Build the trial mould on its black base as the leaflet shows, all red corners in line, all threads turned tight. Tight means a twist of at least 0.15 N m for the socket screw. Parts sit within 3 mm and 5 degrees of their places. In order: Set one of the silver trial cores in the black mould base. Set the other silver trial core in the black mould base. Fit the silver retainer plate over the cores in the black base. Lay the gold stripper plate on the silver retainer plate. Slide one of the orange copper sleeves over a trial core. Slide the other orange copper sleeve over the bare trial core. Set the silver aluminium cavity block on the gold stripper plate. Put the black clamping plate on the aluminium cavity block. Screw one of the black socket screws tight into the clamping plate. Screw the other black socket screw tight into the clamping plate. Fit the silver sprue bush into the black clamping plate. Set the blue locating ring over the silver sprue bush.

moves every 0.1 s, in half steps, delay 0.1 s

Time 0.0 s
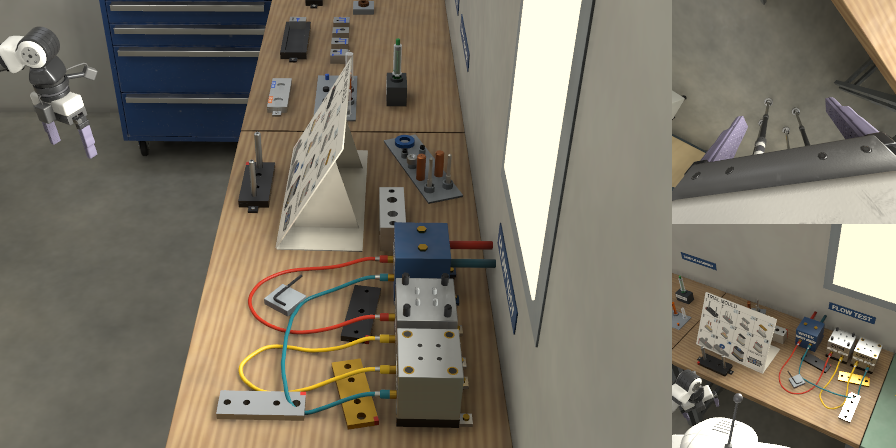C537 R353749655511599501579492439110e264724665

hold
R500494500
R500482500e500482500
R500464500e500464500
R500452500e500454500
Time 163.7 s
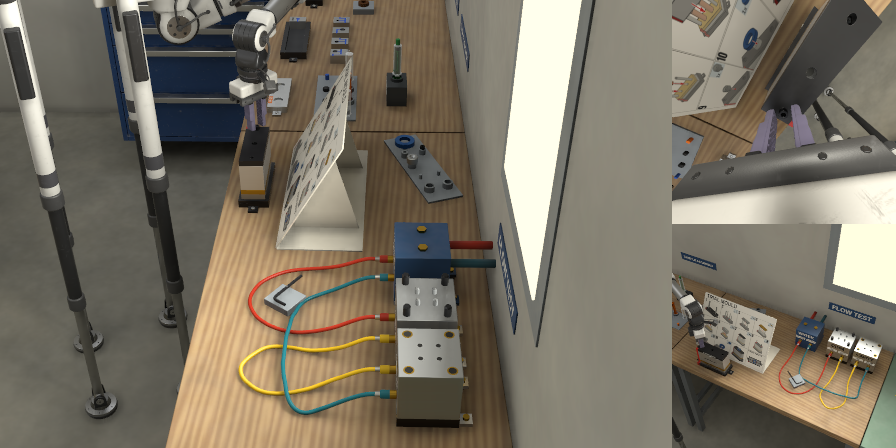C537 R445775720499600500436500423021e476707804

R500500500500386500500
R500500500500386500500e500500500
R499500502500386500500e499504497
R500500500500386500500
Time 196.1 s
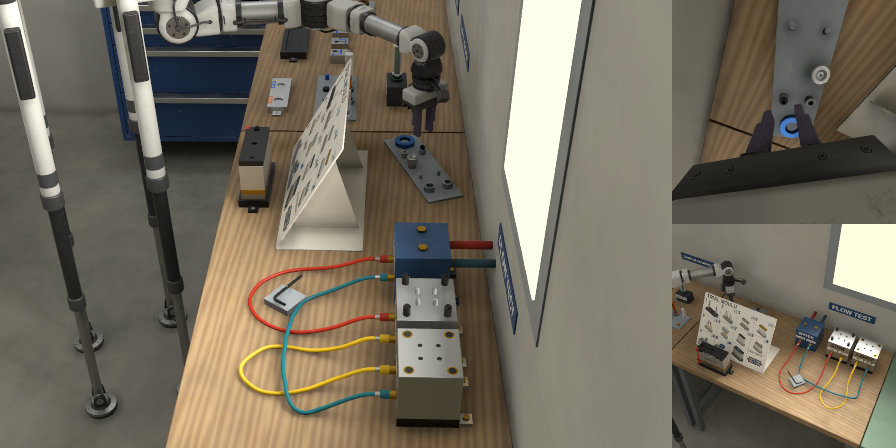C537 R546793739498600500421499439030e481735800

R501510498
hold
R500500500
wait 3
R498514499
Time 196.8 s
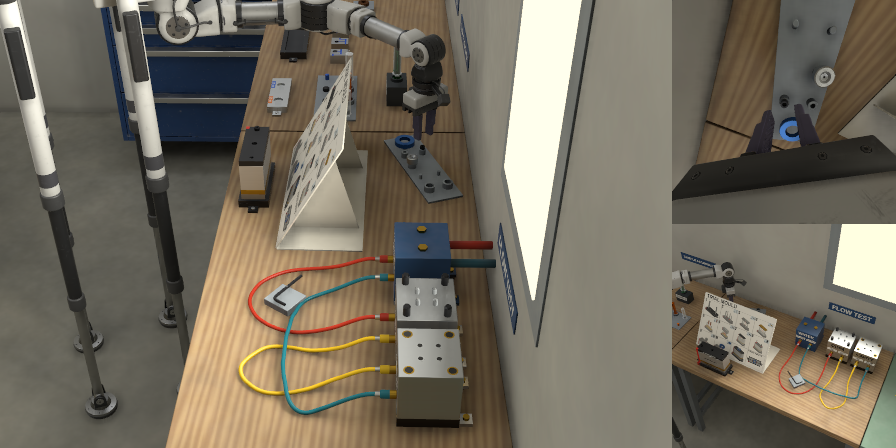C537 R547795739498600500421499438030e481736800

R497528501
R499534502
R500528500
R500524500
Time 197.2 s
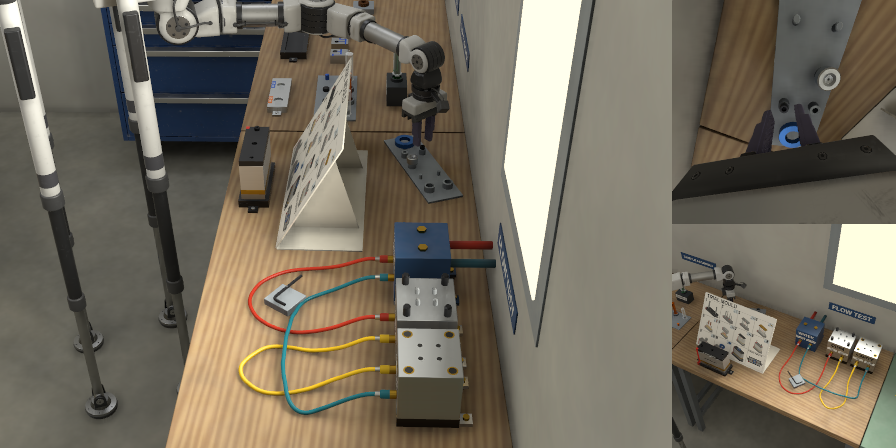C537 R546800739498600500421499438030e481738800

R500520500
R500512500
hold
hold
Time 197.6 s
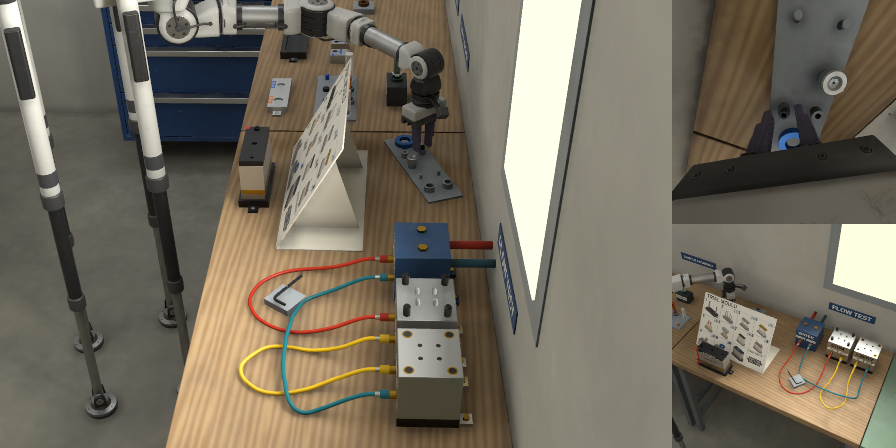C537 R546804739498600500421499438030e481741800

R500500500500500500470
hold
hold
hold
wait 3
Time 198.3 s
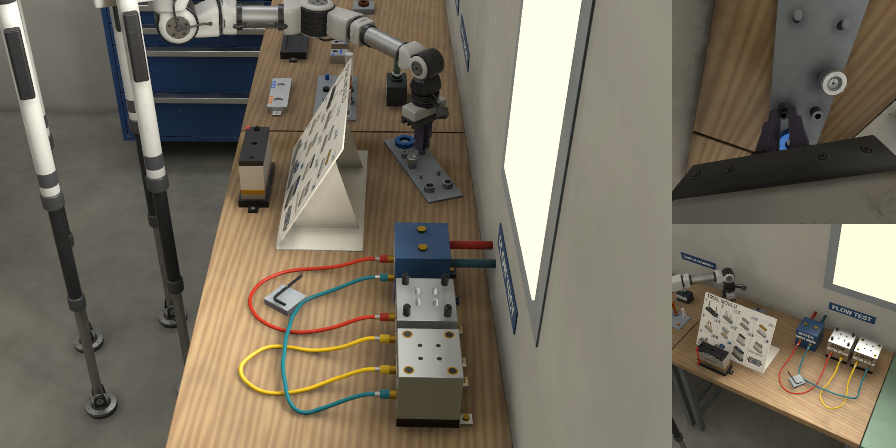C537 R546804739498600500421499438012e481741800

hold
R500498500
R500488500
R500474500
R496458498e501486503
R490446497e499482506
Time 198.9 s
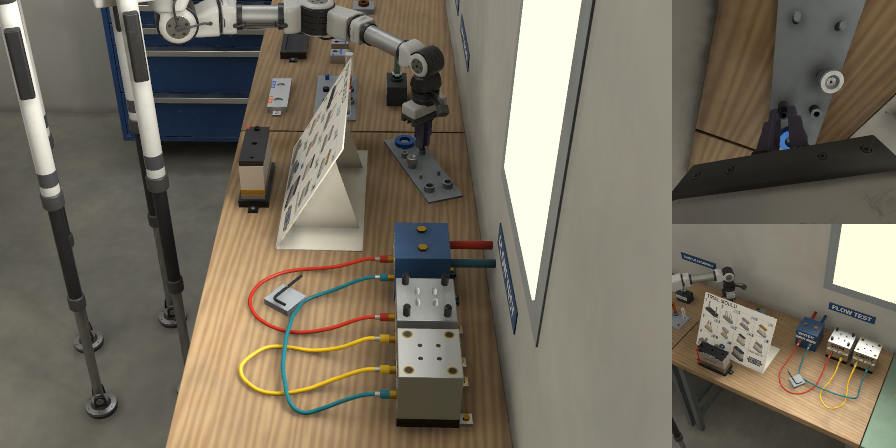C537 R546801739498600500421499438012e481739800

R478430491
R467414485
R453408478
R446398474500498500500
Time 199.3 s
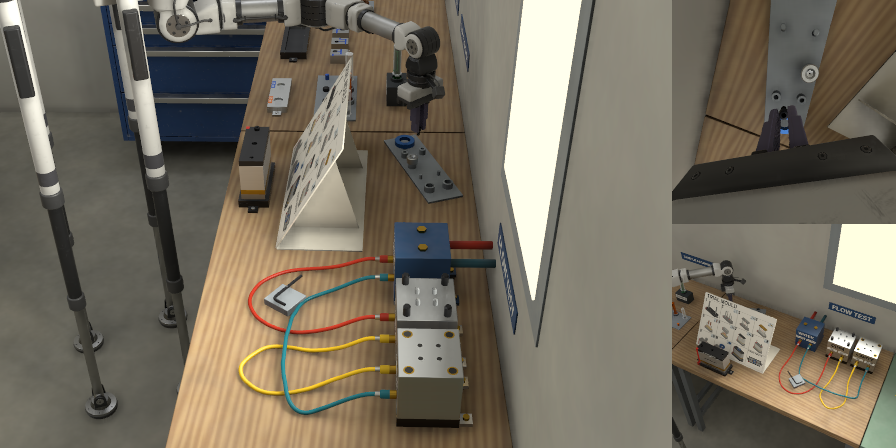C537 R542787737499600500421499438012e481733802

R441398474500490500500
R440398473499482502500
R436402471499476502500e488430498
R434404470501472503500e485426494
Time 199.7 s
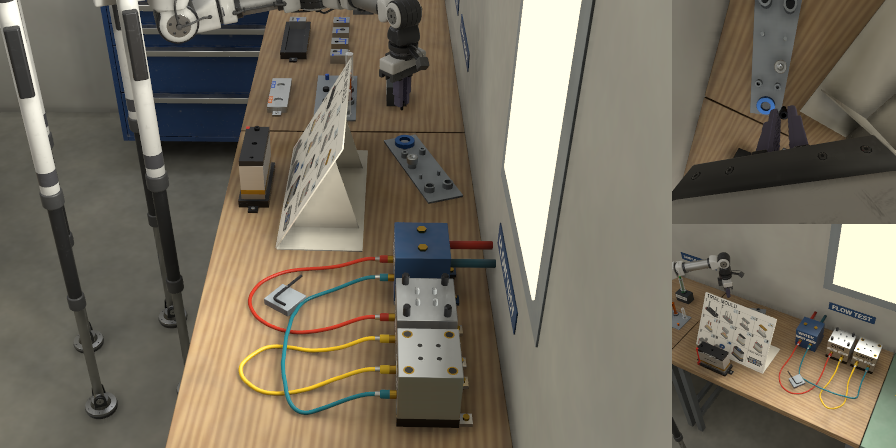C537 R530765732499600500426499433012e480723804

R430406470502468501500e485434490
R429408467500468500500
R424416465500466500500
R420422463499464502500
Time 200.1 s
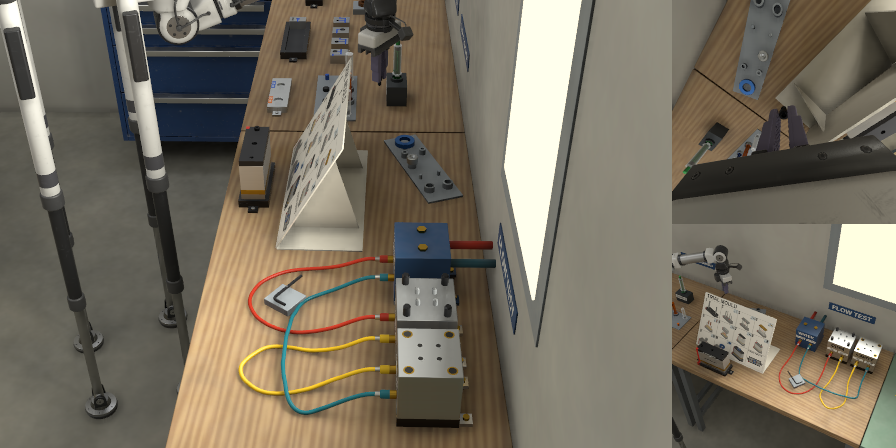C537 R516745725499600500442500419012e477708803

R414442462499466502500
R410468460499468502500
R407504458500466500500e498492486
R405534457502464501500e504506484
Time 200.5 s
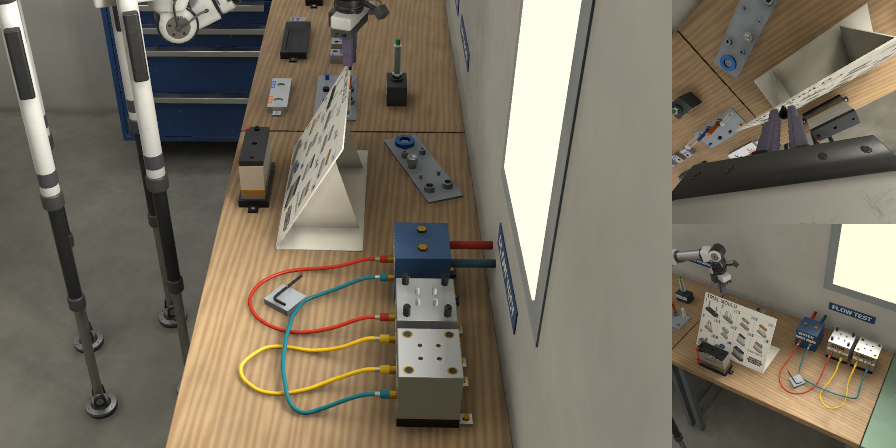C537 R498733717499600500464500407012e474699800

R408554456499464502500e506510480
R411562455499464502500
R411566455499464502500
R409568454500464500500
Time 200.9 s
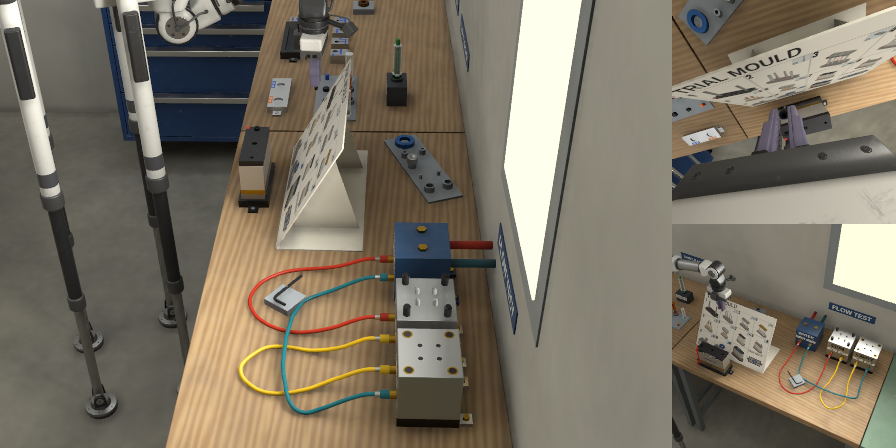C537 R479742708499600500489500401012e474700796

R411568455500466500500e508518455
R412566456500468500500e509524448
R418560459499472502500
R426554464499476502500
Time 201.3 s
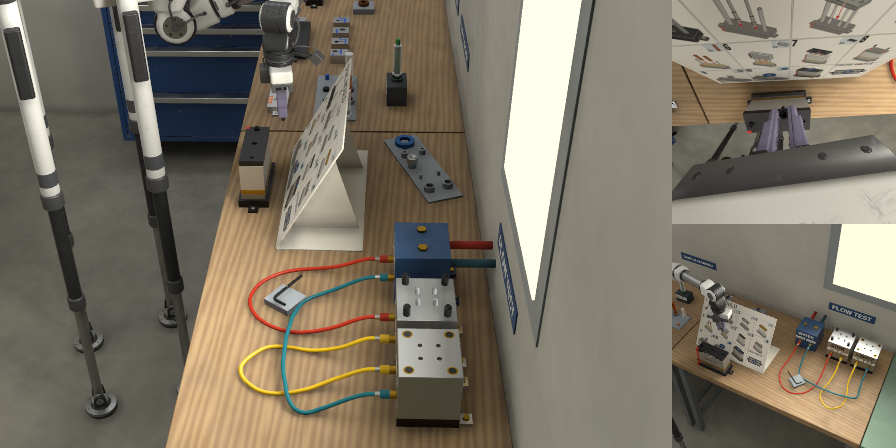C537 R460757698499600501514501401012e476703786

R440546468500482500500
R454536476500488500500
R468526483500492500500
R479518489500494500500
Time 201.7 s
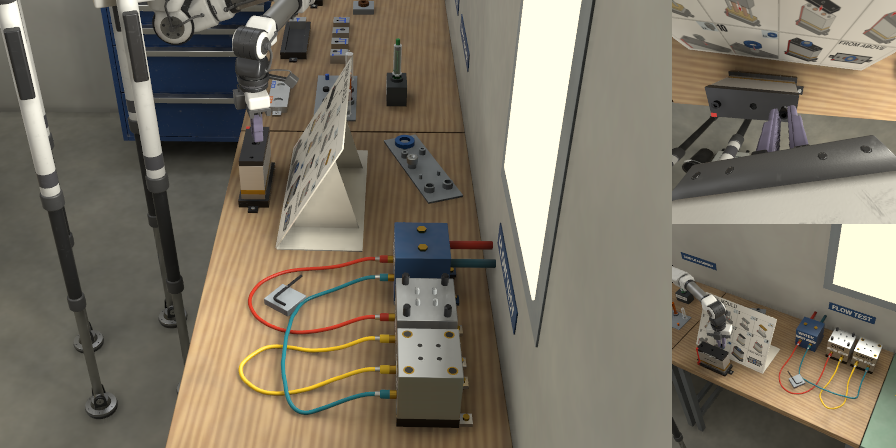C537 R447767691499600501527501404012e475704776

R488510493
R495506497499498502500
hold
hold
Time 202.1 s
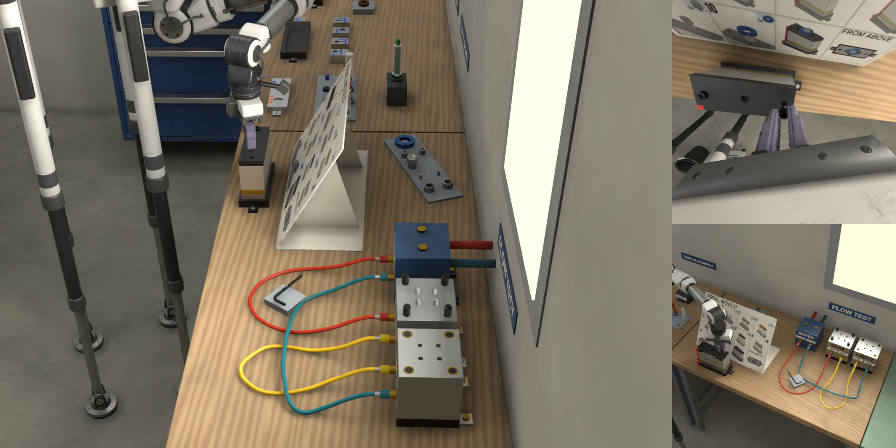C537 R443769689499600501530501405012e475705773

R500500500
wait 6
R500502500
R500506500
R500510500
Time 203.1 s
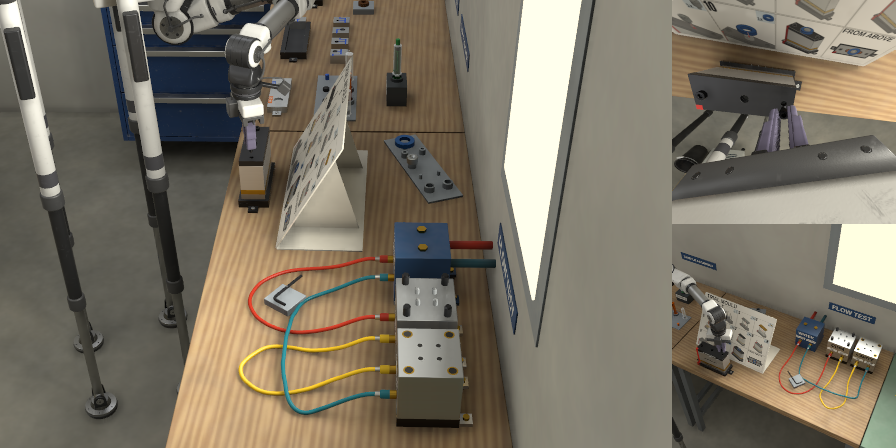C537 R443770689499600500531501405012e475705773

R500510500
R500510500
R500512500
R500512500
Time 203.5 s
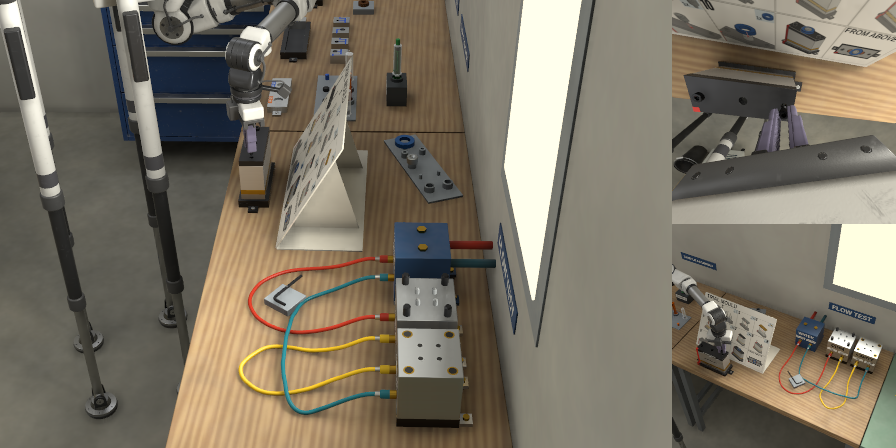C537 R443772689499600501531501405012e475706773

R500512500499500497500
R500512500
R500510500500500500500
R500510500
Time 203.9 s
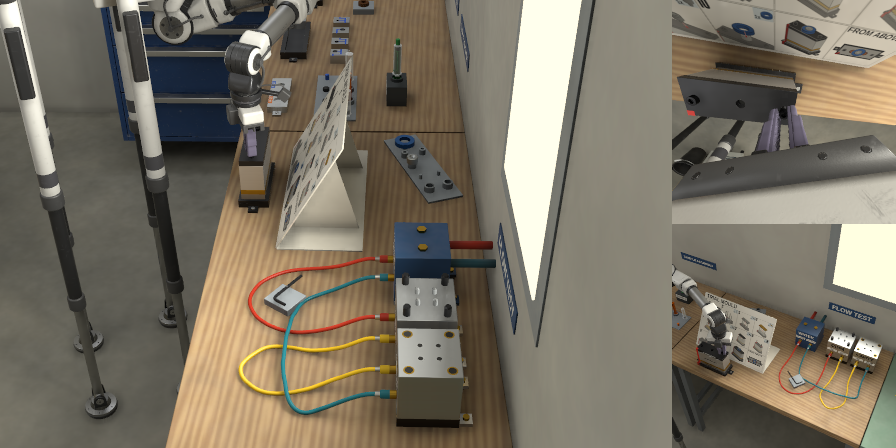C537 R443774689500600500530500405012e475706773

R500508500
hold
hold
R500502500500544500500
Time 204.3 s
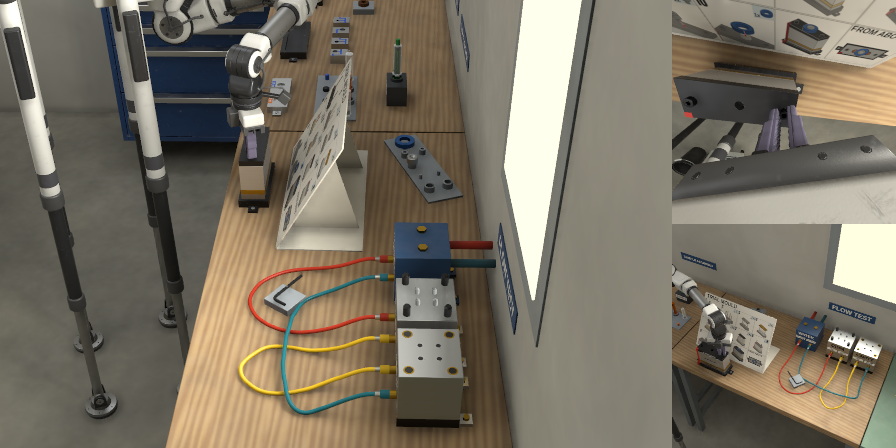C537 R443776689499600500531501405011e476707773

R500502500500590500500
R500502500500610500500
R498502499498612499500e510536498
R498502499500612500500
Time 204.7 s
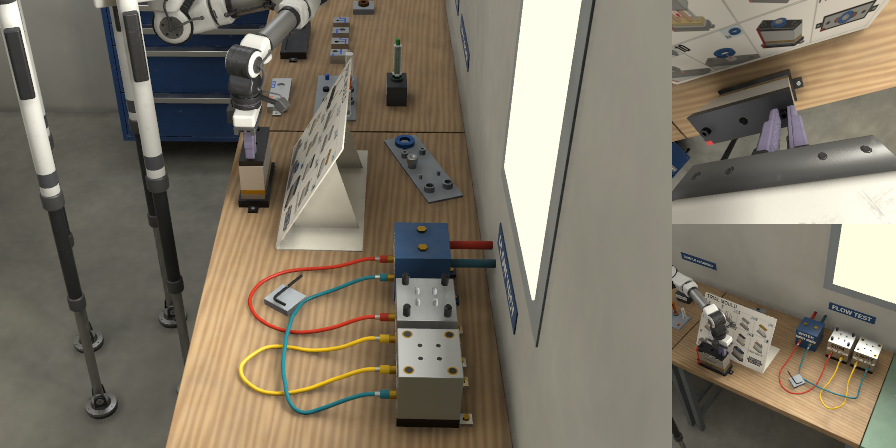C537 R443776689499600501480500402011e477711773

R498502499500612500500
R498502499500612500500
R498502499500612500500
R498502499499612502500
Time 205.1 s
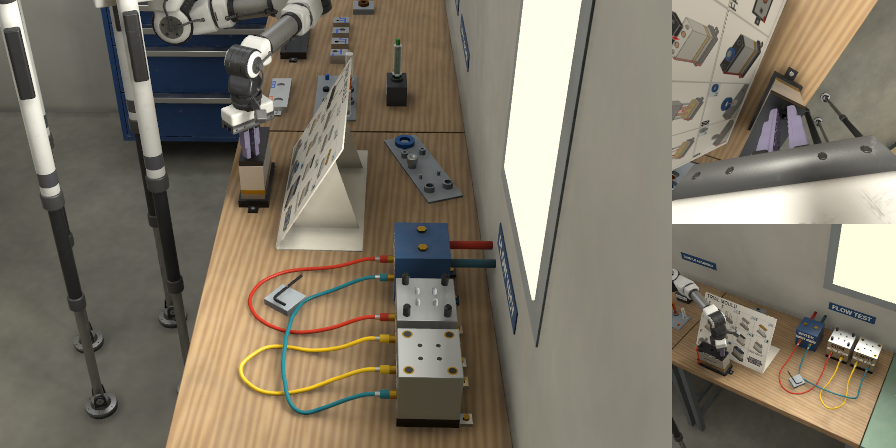C537 R443776690500600501415500447011e478716772

R498502499499612502500
R498502499500612500500
R498502499500614500500
R498502499500614500500e504528497
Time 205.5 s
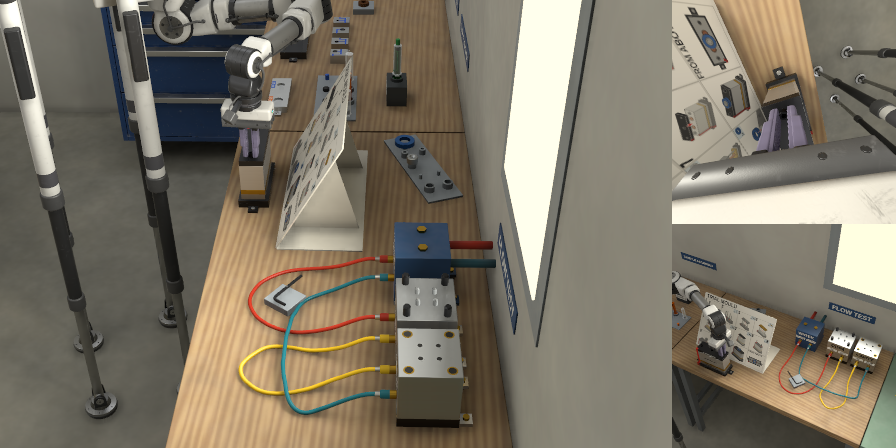C537 R443776690500600500403499524011e479720772

R498502499500612500500
R498502499500612500500
R498502499500612500500
R498502499502612501500
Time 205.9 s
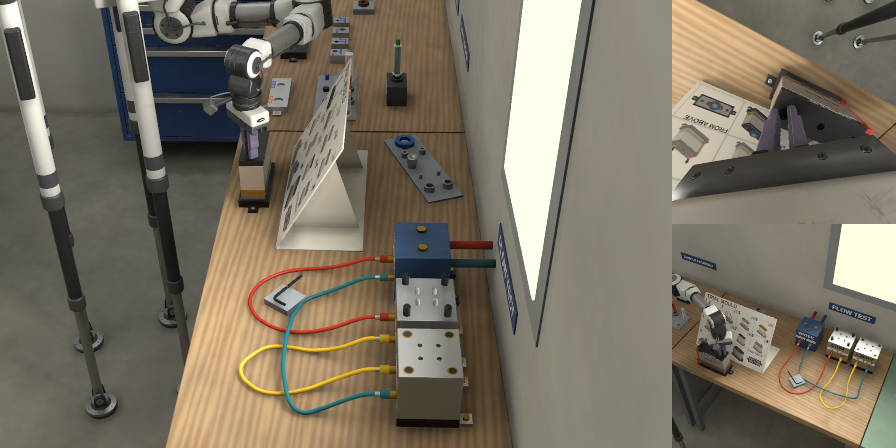C537 R443776690500600500451499587011e479725771

R498502499502612501500
R498502499499612502500
R498502499499612502500
R500502500500612500500e500518496
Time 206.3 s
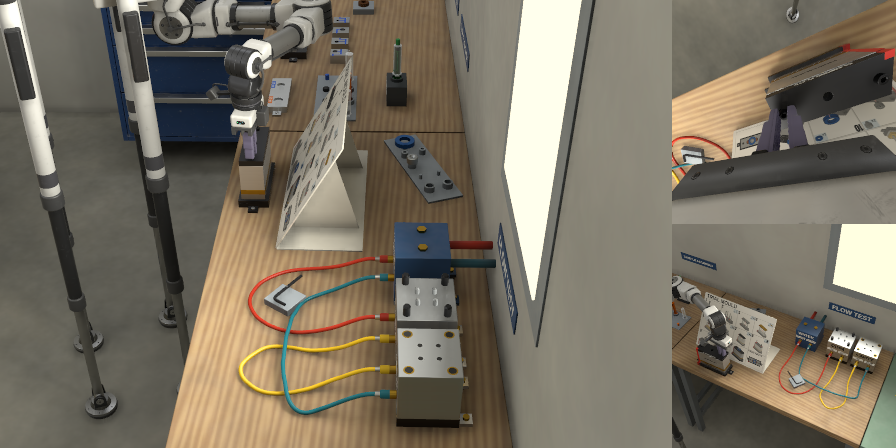C537 R443776690500600501529499596011e479727771

R500502500500612500500
R500502500500612500500
R498502499500612500500
R498502499500612500500
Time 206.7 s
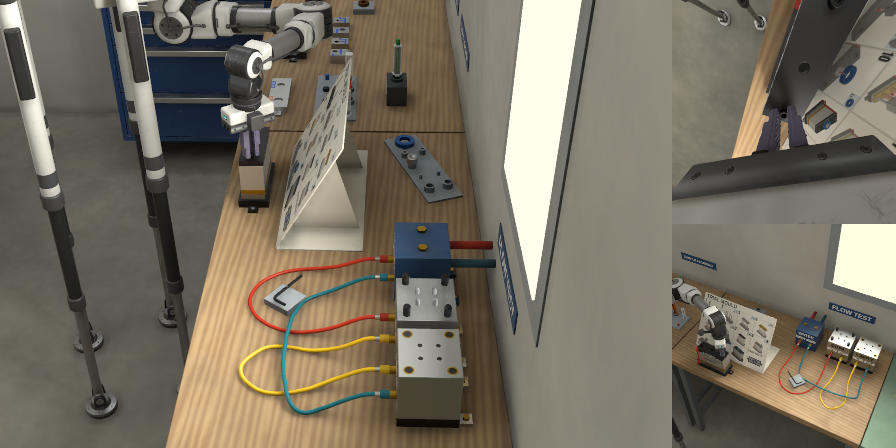C537 R443776690500600501590500545011e480730770

R500502500500604500500
R500502500500568500500
hold
R500502500500504500500
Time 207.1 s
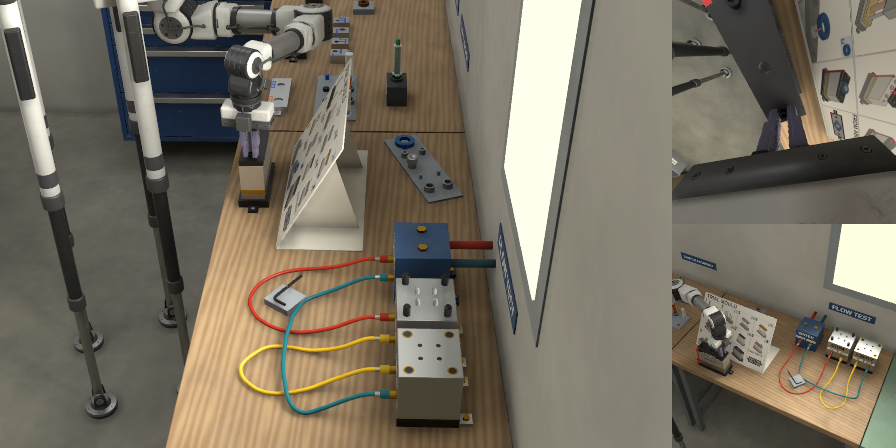C537 R443776690500600501597500478011e480732770

hold
R500502500500500500510
hold
hold
hold
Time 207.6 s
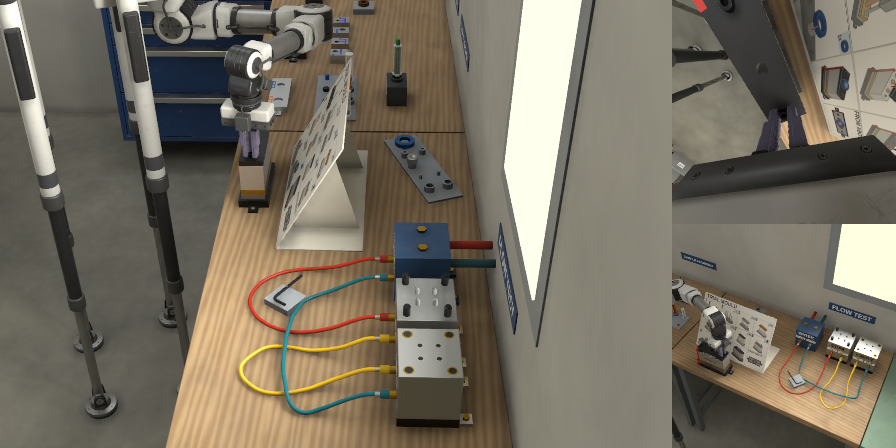C537 R443776690500600501597500475013e480732770

hold
hold
R500500500500492500500
R500498500500454500500e499500497
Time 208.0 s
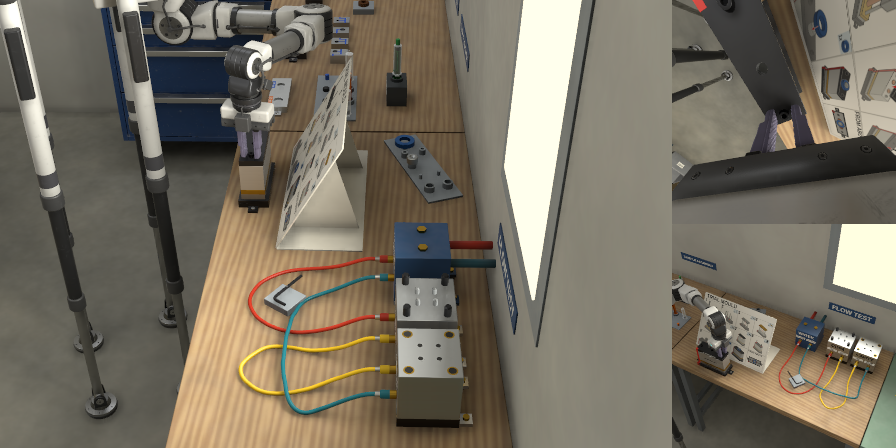C537 R443776690500600501597500476021e480732770

R500496500500412500500
R500496500500390500500
R500496500500386500500
R500496500500386500500
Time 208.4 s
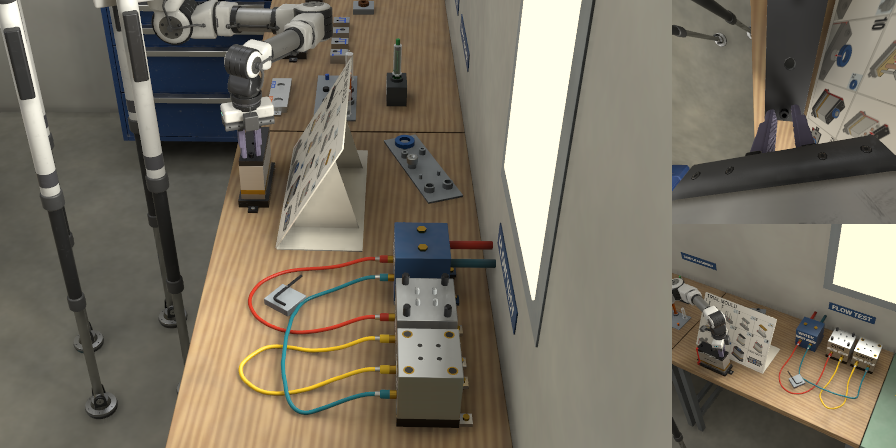C537 R443776690500600501593500538021e480731770

R500496500500386500500e501494503
R500498500500386500500
R498500499500386500500
R498500499500386500500
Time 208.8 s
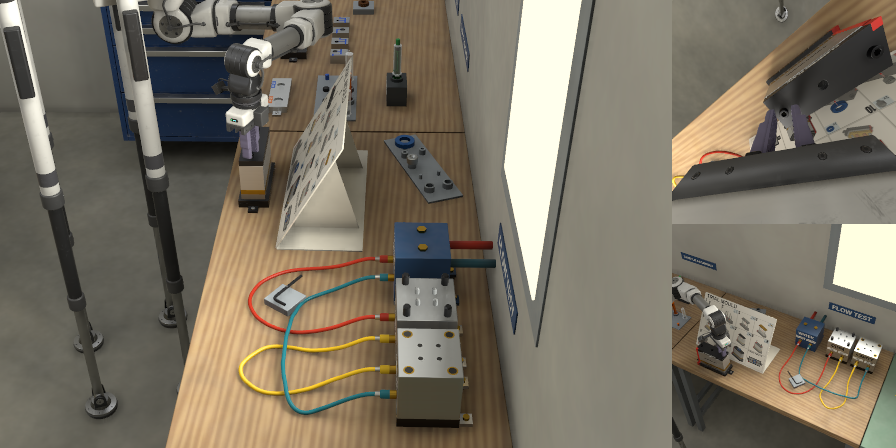C537 R443775690500600501535499594021e479728770

R500500500500386500500
R502500501500386500500
R500500500500388500500
R500500500500388500500
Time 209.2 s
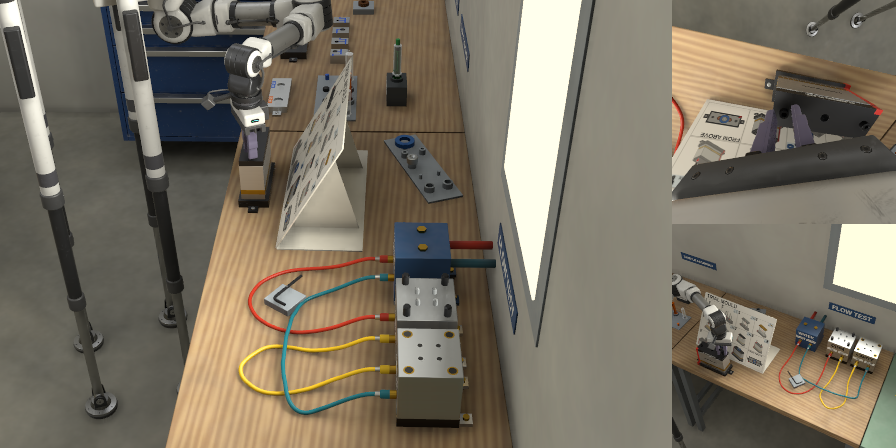C537 R443775690499600501454499589021e479725771

R500500500498386499500
R500500500500386500500
R498500499500386500500e498486504
R500500500500386500500
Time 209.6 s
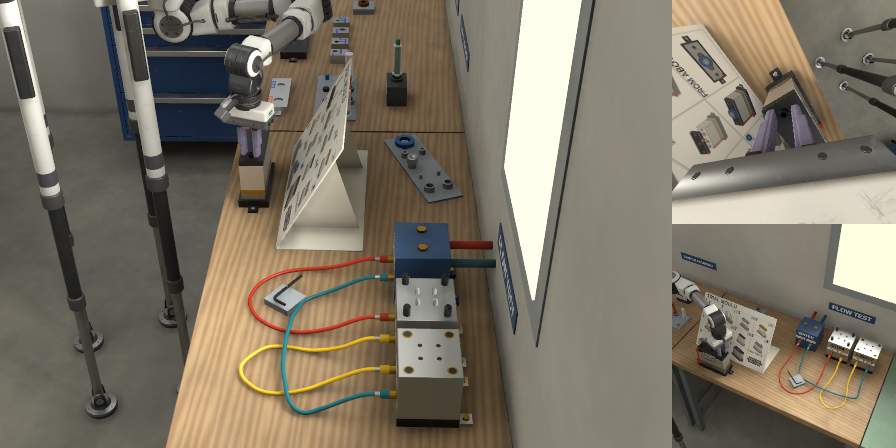C537 R443775689499600501404499527021e479720772

R500500500500386500500
R500500500500386500500
R500500500500386500500
R500500500500386500500
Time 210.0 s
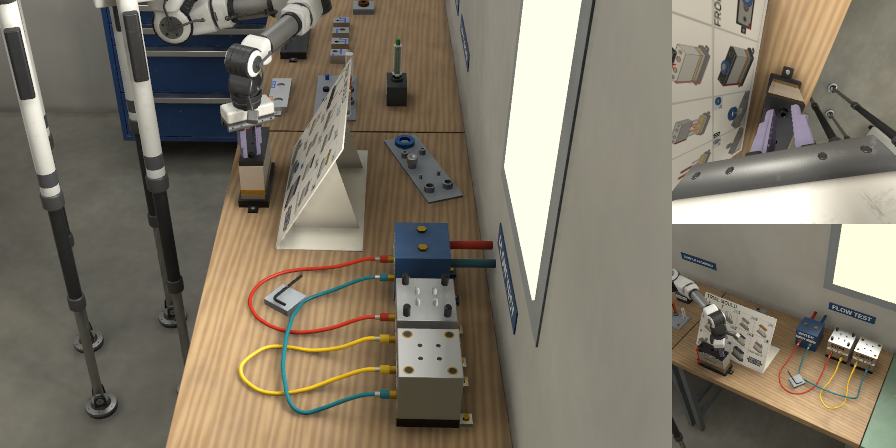C537 R443775689499600501415500447021e478716772

R500500500500386500500
R500500500500386500500e495478502
R500500500500386500500
R500500500500388500500
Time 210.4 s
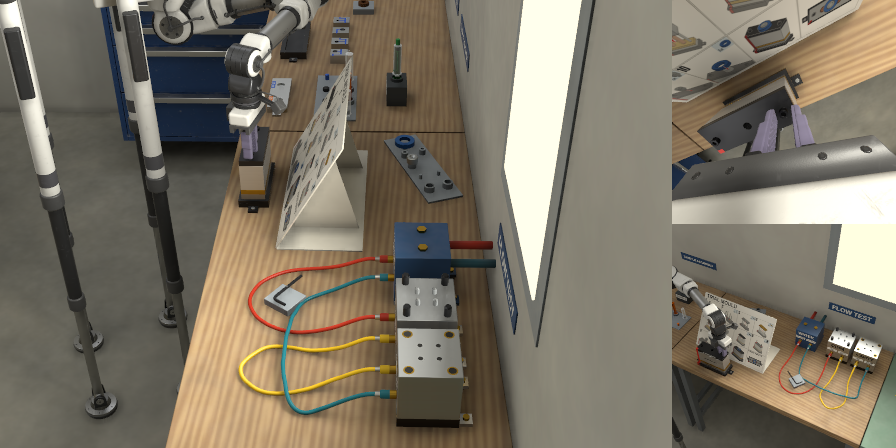C537 R443775689499600500482500402021e477710773

R500500500500388500500
R500500500500386500500
R500500500500394500500
R500500500500432500500
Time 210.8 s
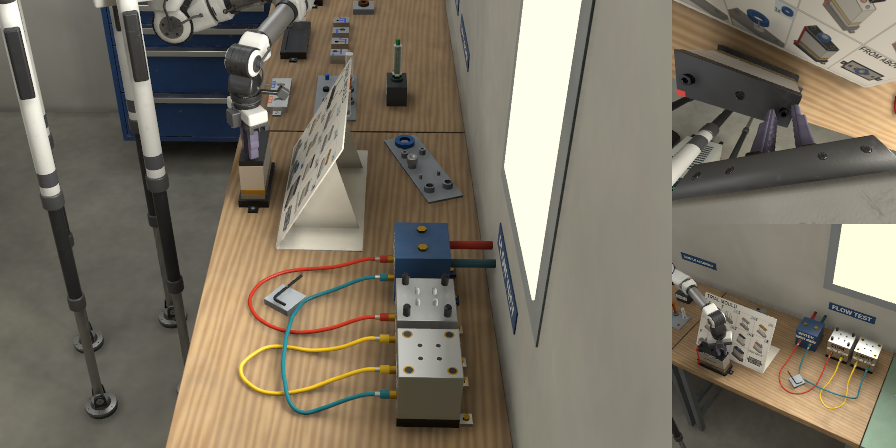C537 R443775689500600500560500420021e474704773

R500500500500474500500
hold
R500500500
R500500500500500500478
hold
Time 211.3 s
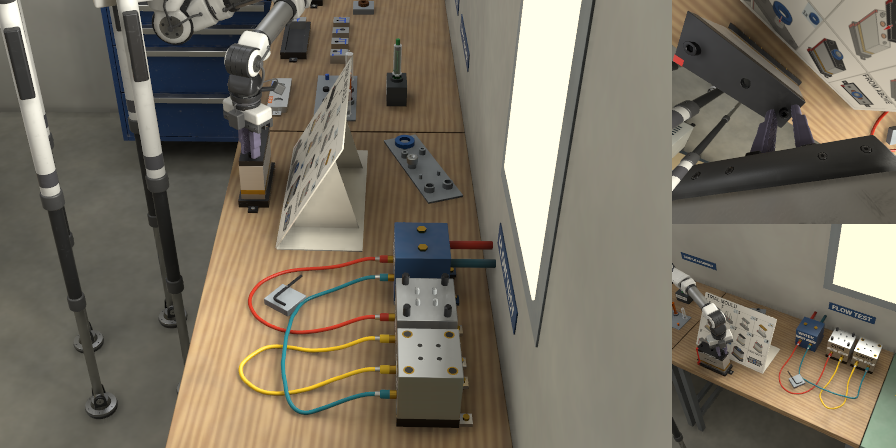C537 R443775689500600500575500434021e473701773

hold
hold
hold
hold
R500500500500508500500
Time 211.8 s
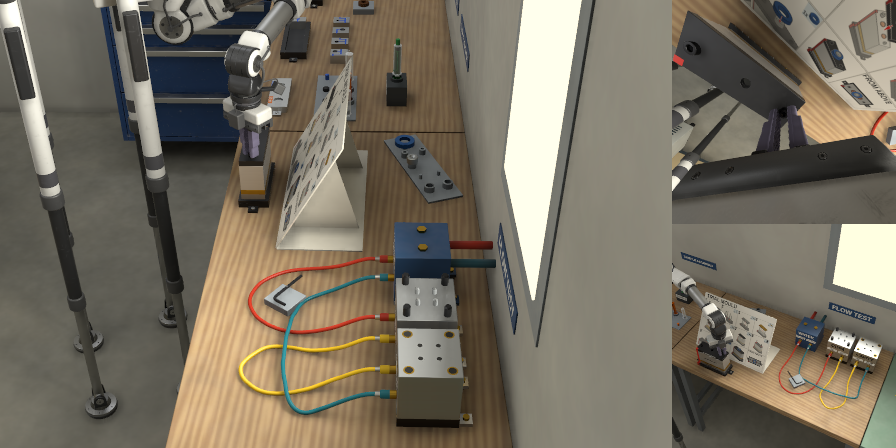C537 R443775689500600500575500434012e473701773

R500500500500546500500
R500500500500588500500e512532499
R500500500500608500500
R500500500500612500500
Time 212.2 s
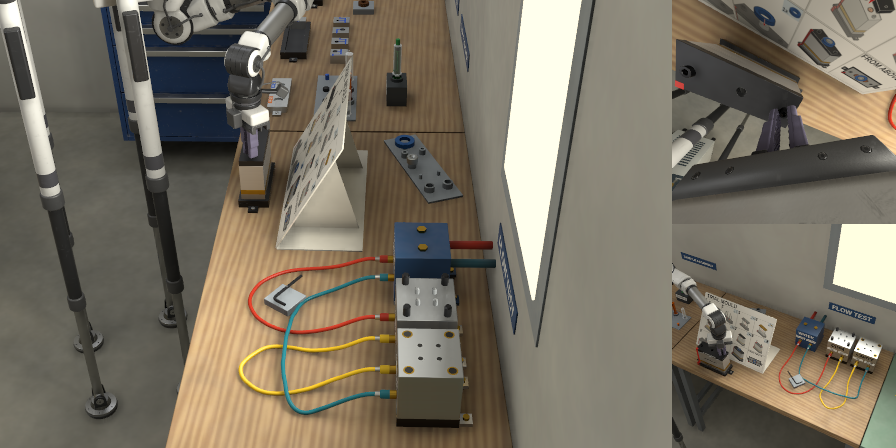C537 R443775689500600500550500413012e474704773

R500500500500614500500
R500500500500614500500
R500500500500614500500
R500500500500614500500e508532497
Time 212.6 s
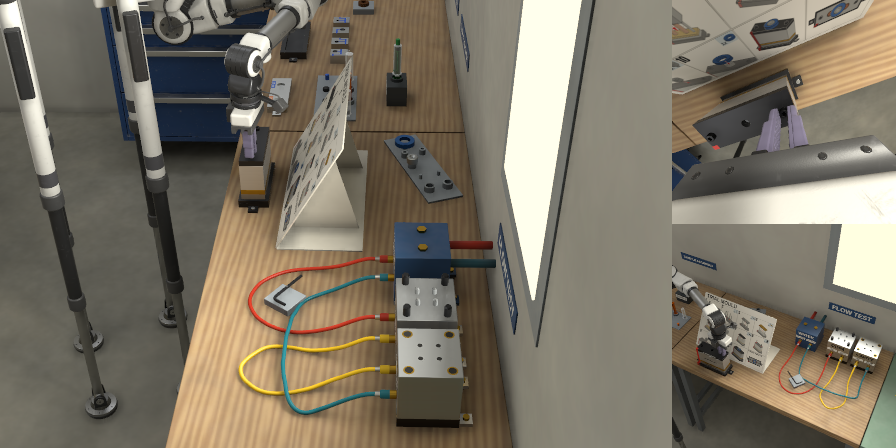C537 R443775690499600500470500404012e477710773

R500500500500612500500
R501500498500612500500
R501500498500614500500
R499500497498614499500
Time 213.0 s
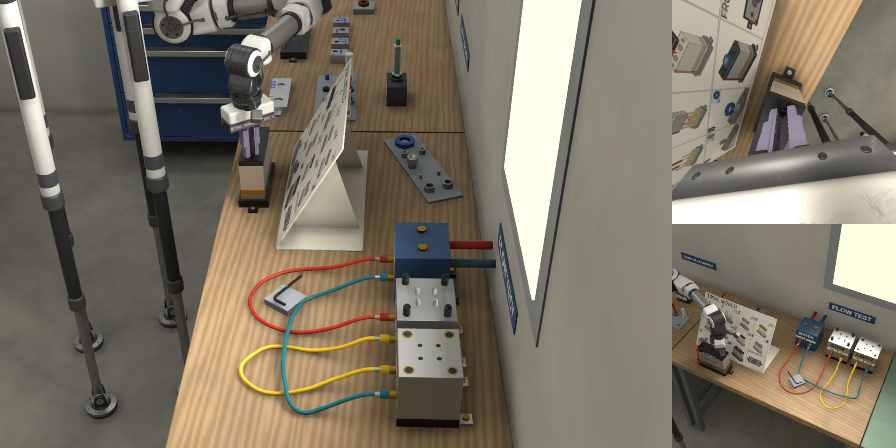C537 R443775690499600501410500457012e478716772

R498500499498614499500
R498500499500614500500
R498500499500614500500e504526497
R498500499500614500500
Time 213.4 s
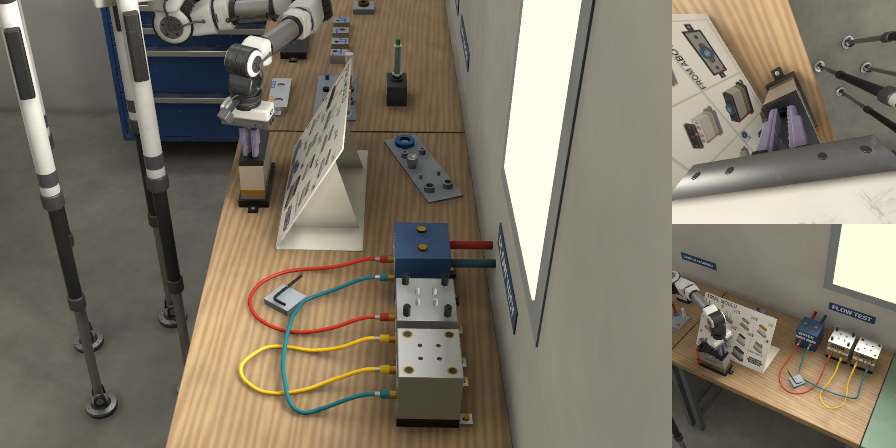C537 R443775690500600500407500537012e479720772

R498500499499614502500
R498500499499614502500
R498500499500612500500
R498500499500614500500
